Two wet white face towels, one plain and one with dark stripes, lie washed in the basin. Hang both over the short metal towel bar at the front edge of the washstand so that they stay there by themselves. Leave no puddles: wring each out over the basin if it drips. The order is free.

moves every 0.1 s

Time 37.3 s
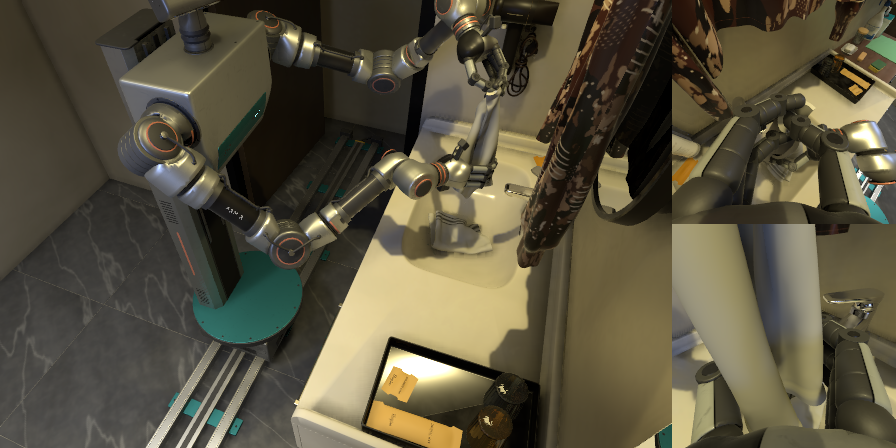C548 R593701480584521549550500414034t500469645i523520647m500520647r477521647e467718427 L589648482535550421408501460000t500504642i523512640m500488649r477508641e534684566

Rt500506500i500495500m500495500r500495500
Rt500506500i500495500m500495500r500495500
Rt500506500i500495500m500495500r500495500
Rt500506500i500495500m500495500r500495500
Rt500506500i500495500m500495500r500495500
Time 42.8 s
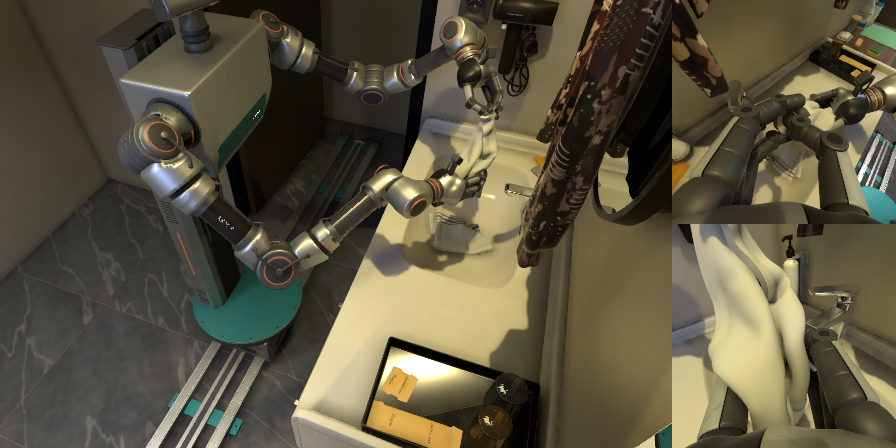C548 R586701467582519554555500417001t500490645i523493643m500509649r477490641e461719411 L593672490527546415405500470000t500504642i523512640m500488649r477508641e525701573

R487499474501496500500 L505549510490506498500e475536503
R487500475500496500500 L504550508487506497500e472537498
R487499475500496499500 L503550506486505497500e472534493
R487499476498495497500 L502547505486503500500e475527490
R492499485486494488500 L501529503488497519500e486515492
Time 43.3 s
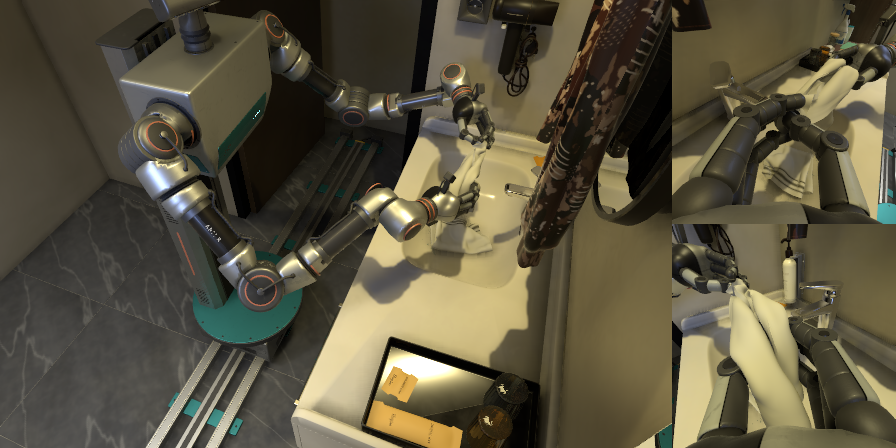C548 R579701454578518560561498421001t500490645i523493643m500509649r477490641e454715394 L595698494519523405402498480000t500504642i523512640m500488649r477508641e511719571

R498499495473492479500 L500510500490492539500e496505495
R500500500467492475500 L500501500491490548500e500501498
R500499501466492473500 L500499500491489550500m500525489r500501500
R500499500466492473500 L500499500491489550500
R500500500466492473500 L500499499491489550500e500500497
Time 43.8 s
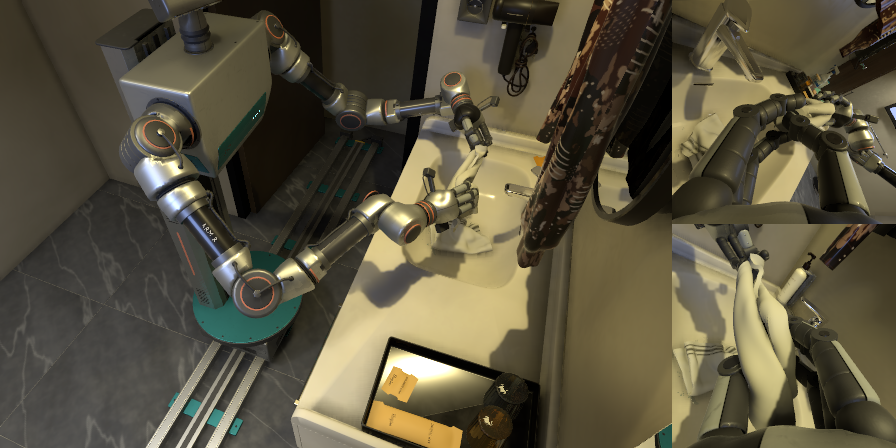C548 R578701453578518560553430452000t500491645i523493643m500509649r477489641e455706384 L595701494518521404444422473000t500503642i523512639m500488650r477508641e510720570

R500500501466492473500 L499500499491489550500
R500500501466492474500 L499499499491490550500
R500500501467492474500 L500499500491490550500e500500496
R500500500467492474500 L500500500491489550500
R500500500466492474500 L500500499491489550500
